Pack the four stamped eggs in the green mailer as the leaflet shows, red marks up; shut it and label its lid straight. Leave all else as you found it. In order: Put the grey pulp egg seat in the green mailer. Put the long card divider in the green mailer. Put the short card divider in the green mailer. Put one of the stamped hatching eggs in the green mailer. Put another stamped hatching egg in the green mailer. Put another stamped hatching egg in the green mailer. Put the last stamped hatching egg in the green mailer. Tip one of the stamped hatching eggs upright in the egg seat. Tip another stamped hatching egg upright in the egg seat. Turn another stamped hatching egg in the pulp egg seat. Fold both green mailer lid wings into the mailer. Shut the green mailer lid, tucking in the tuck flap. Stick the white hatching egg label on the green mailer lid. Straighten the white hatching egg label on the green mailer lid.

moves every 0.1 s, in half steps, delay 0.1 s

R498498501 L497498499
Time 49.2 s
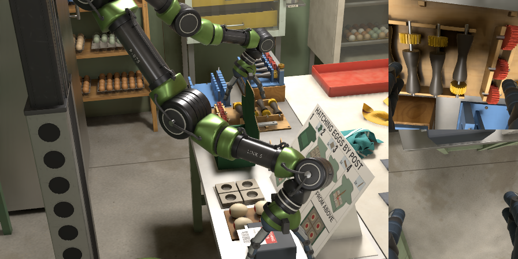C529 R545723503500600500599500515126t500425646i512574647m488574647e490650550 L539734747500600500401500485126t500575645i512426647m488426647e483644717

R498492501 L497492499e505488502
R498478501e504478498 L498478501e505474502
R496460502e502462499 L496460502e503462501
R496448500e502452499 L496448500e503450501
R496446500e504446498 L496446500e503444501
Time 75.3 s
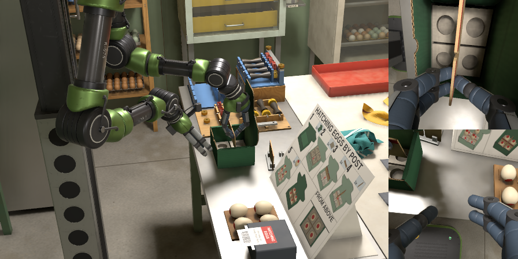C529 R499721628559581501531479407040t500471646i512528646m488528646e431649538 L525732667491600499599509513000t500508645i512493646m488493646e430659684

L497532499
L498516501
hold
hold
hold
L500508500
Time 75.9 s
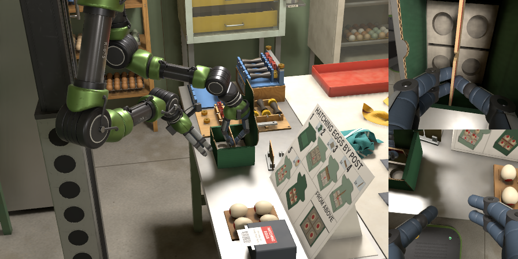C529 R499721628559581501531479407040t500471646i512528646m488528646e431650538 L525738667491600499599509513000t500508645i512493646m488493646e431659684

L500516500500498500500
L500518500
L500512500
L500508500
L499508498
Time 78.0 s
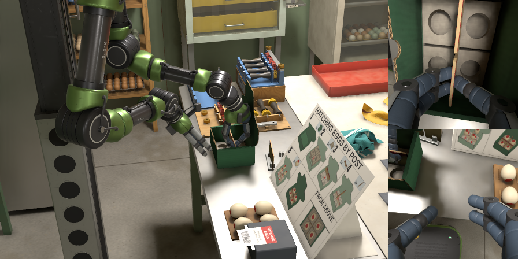C529 R499721628559581501531479407040t500471646i512528646m488528646e431649538 L526742667491600499599509514000t500507645i512493646m488493646e433659684

L496500502
L496496502
L496496500
L496496500
L495500498
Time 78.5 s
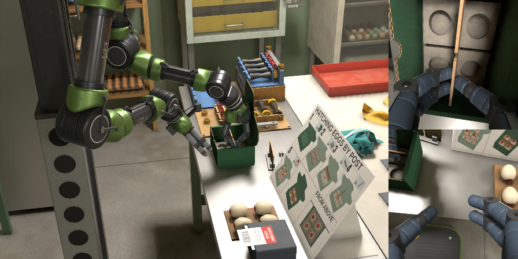C529 R499721628559581502531479407040t500471646i512528646m488528646e431650538 L526741667491600499599509514000t500508645i512493646m488493646e433659684

L496504500
L497508499
L498508501
hold
hold
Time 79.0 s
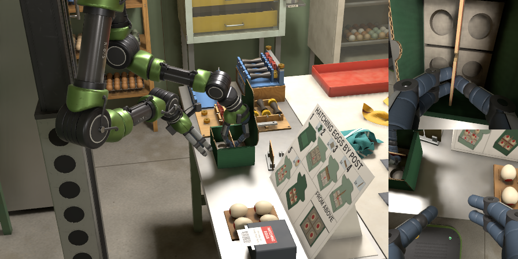C529 R499721628559581501531479407040t500471646i512528646m488528646e431650538 L525742667491600499599509514000t500508645i512493646m488493646e433659684

hold
L498506501
L498510501
L500512500
L500510500t500492497i500508497m500508497
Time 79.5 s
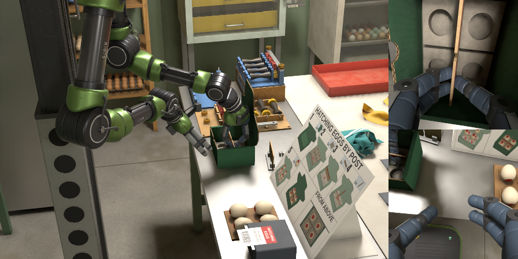C529 R499721628559581501531479407040t500471646i512528646m488528646e431650538 L525744667491600499599509514000t500508645i512493646m488493646e433659684

Lt500497499i500503499m500503499
Lt500501500i500499500m500499500
Lt500502500i500498500m500498500
Lt500503500i500497500m500497500
Lt500504500i500496500m500496500
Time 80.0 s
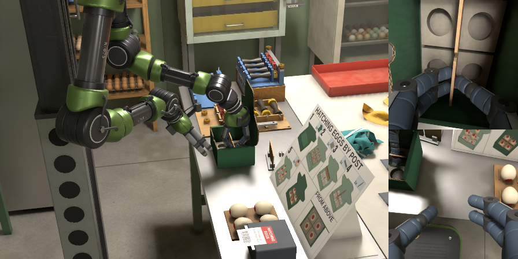C529 R499721628559581501531479407040t500471646i512528646m488528646e431649538 L525745667491600499599509514002t500510645i512491647m488491647e434659684

L497500499
Lt500503500i500497500m500497500
Lt500502500
hold
Lt500501500
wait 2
L498492501
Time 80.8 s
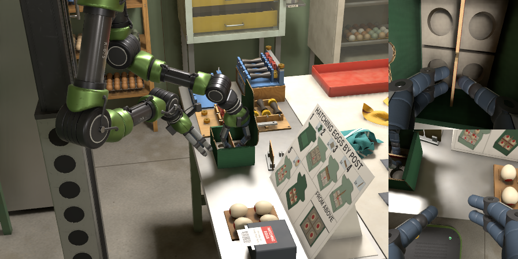C529 R499721628559581501531479407040t500471646i512528646m488528646e431650538 L525745667491600499599509514011t500515645i512486647m488486647e434659684

L498482501
L498468501
L498456501
L500448500
L497442499499500498500
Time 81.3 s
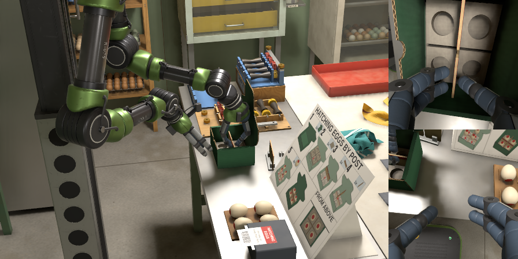C529 R499721628559581501531479407040t500471646i512528646m488528646e431650538 L525739667491600499599509514011t500515645i512486647m488486647e432659684

L485426496497498490500
L470406493495498482500
L470390490492498475500
L482382487490498471500
L502382486487498471500
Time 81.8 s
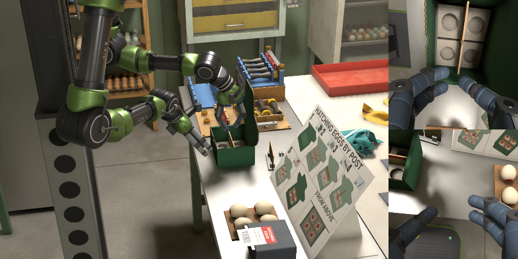C529 R499721628559581502531479407040t500471646i512528646m488528646e431650538 L522721666502600496599499515011t500515645i512486647m488486647e422658687

L517382485488498472500
L531384486488498477500
L537386488489498479500
L542386490489498479500
L540386491490498480500
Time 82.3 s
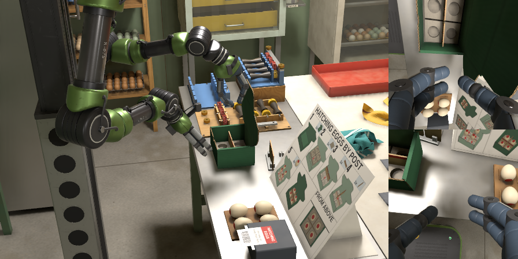C529 R499721628559581501531479407040t500471646i512528646m488528646e431650538 L527695663521597487597481518011t500515645i512486647m488486647e415657688

L539386494488498481500
L538386494488498481500
L538386496488500481500
L536386495487500479500
L536386495485502479500
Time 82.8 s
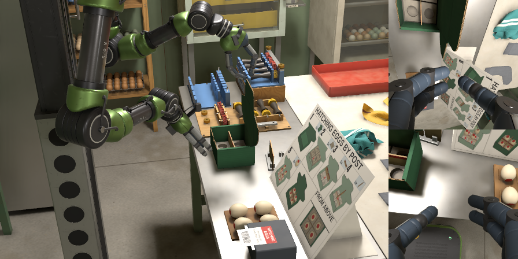C529 R499721628559581501531479407040t500471646i512528646m488528646e431650538 L536671661535591479593469521011t500515645i512486647m488486647e422658686

R500500500497498499500t500505500i500496500m500496500 L532392497483502480500
R504504491484484490500t500512500i500489500m500488500 L521424498
R510510484469466478500t500512500i500489500 L511460499
R514510479457454472500t500502500i500499500m500499500
R518504482453448470500t500506498i500496499m500496499 L500498500499500498500
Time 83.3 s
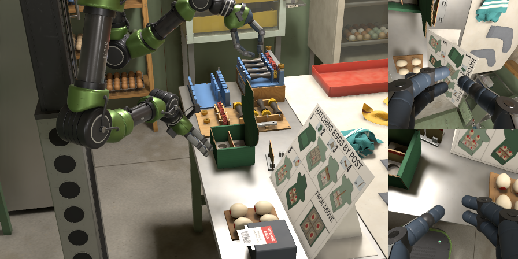C529 R500722626565576500539467414020t500481646i512519646m488518647e431650538 L542653660544585472590462523011t500515645i512486647m488486647e430659684

R523494488453446470500t500502500i500499500m500499500
R526488494455444469500t500507498i500495499m500495499
R528478502456444471500t500509497i500493498m500493498
R530470507457444472500t500500501i500498501m500498501
R535460516459444472500t500500501i500500501m500499500
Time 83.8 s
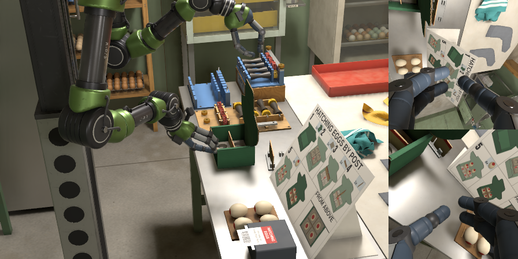C529 R506719624579561507556432452008t500489643i512514645m488514645e432650539 L542653660544585471589461523011t500515645i512486647m488486647e430659684

R538452521459442472500t500504499i500497499m500496499 L497498499
R540440527461440472500t500498500i500500501m500500501
R544430529461440472500t500496501i500500501m500501501
R549416531462438474500t500495502
R552404532464438473500
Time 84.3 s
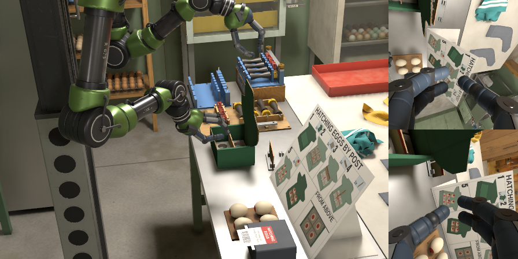C529 R515707630583549527550414500011t500486645i512514647m488514647e431651543 L542653660544585471589461523011t500515645i512486647m488486647e430659684

R555392528466438472500
R555384524468440472500
R556380517469440471500
R555378510471440470500
R550382502470440468500
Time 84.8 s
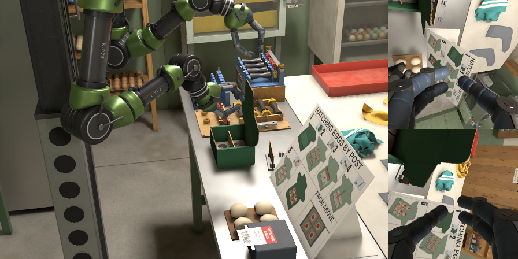C529 R528683635574542553523411540013t500484646i512514647m488514647e430654551 L542653660544585471589461523011t500515645i512486647m488486647e430659684

R547386496471442465500
R544400494469442464500
R542416490466442463500
R543440492463442463500
R544464494460442466500
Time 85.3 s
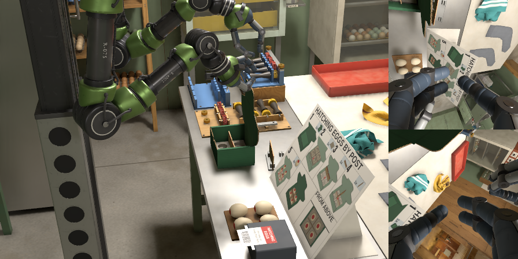C529 R538661635556541572479423560013t500484646i512514647m488514647e434657563 L542653660544585471589461523011t500515645i512486647m488486647e430659684

R545494500460444469500
R547520505457444472500
R551548512456442475500
R554570518453442479500
R555592524454440481500
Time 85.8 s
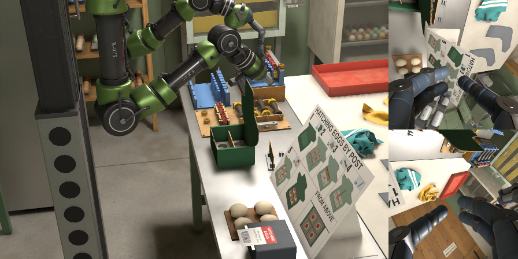C529 R548664636533555577438451561013t500484646i512514647m488514647e445659571 L542653660544585471589461523011t500515645i512486647m488486647e430659684

R553608529453440483500
R548622534454442485500
R544632538458442488500
R535638538461444490500
R526642538462446492500
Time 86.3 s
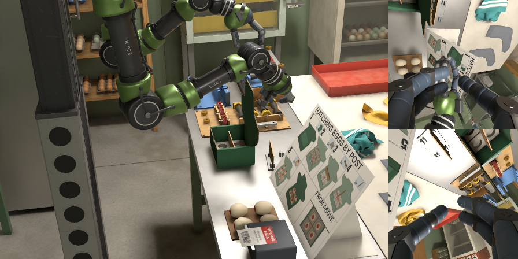C529 R559689643507576564411476538013t500484646i512514647m488514647e460658578 L542653660544585471589461523011t500515645i512486647m488486647e429659684

R513644538465448493500
R504644538468450494500
R491640536471454497500
R481632530474460497500
R478614522481468498500
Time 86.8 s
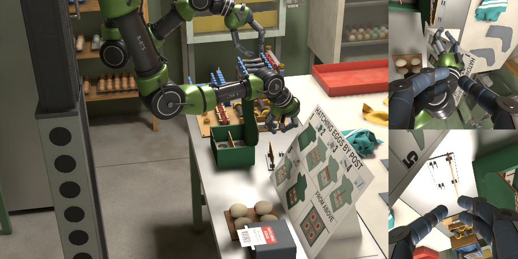C529 R561721650490590543401485507013t500484646i512514647m488514647e473656586 L542653660544585471589461523011t500515645i512486647m488486647e429659684

R478590514486476498500
R486554507493486499500
hold
R496506500
hold
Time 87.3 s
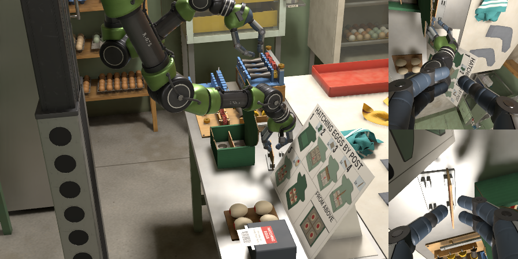C529 R558736653485593534401486494013t500484646i512514647m488514647e479653591 L542653660544585471589461523011t500515645i512486647m488486647e429659684

hold
hold
hold
R499498498
L499500498
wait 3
R496508502 L496498497
R496520504499502498500
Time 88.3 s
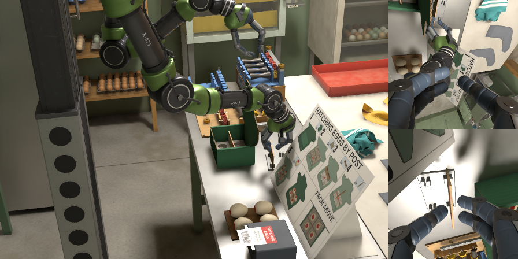C529 R558736653485593534401486494013t500484646i512514647m488514647e479653591 L542654660544585471589461523011t500515645i512486647m488486647e429659684

R496530504
R497532504
R500528500
R500522500
hold
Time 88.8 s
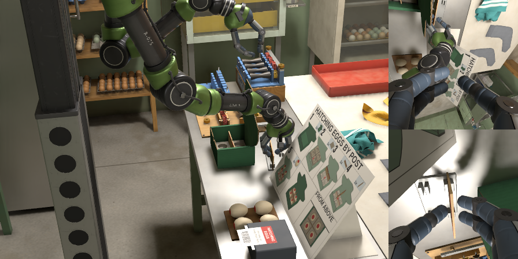C529 R558742654486593533401487495013t500484646i512514647m488514647e481652592 L542653660544585471589461523011t500515645i512486647m488486647e429659684

hold
hold
Rt500505500i500495500m500496500
Ri500494500m500495500
Rt500506500i500494500m500495500
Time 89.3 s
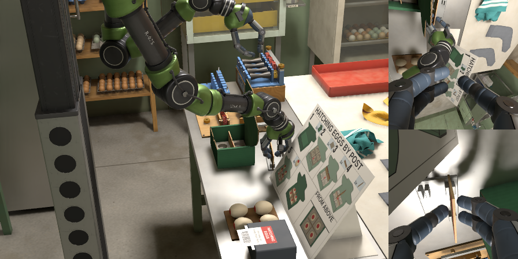C529 R558743654486593533401487495008t500486646i512512647m488512647e482652593 L542653660544585471589461523011t500515645i512486647m488486647e429659684

Rt500506500i500494500m500495500
Rt500506500i500495500m500495500
Rt500502499i500497499m500499500
Rt500507496i500493496m500495497
R497500499t500511494i500490495m500492496
Rt500513493i500489494m500491495
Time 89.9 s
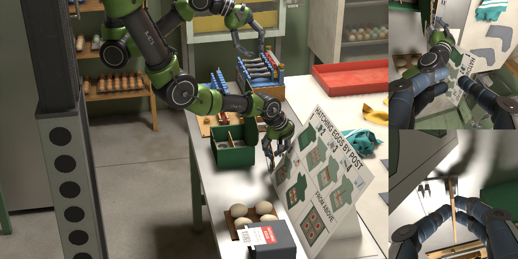C529 R558743653486593533401487495000t500491646i512508647m488508647e482652593 L542653660544585471589461523011t500515645i512486647m488486647e429659684

Ri500489495m500491496
hold
R499494498
R499488498
R499476498
R499466498
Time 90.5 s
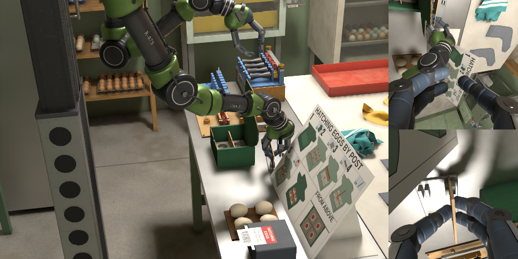C529 R558743653486593533401487495000t500492645i512507647m488507646e482652593 L542653660544585471589461523011t500515645i512486647m488486647e429659684

R503446492502504499500
R508426485503508501500
R510404470503516501500
R507392461504522503500
R498384452506528504500
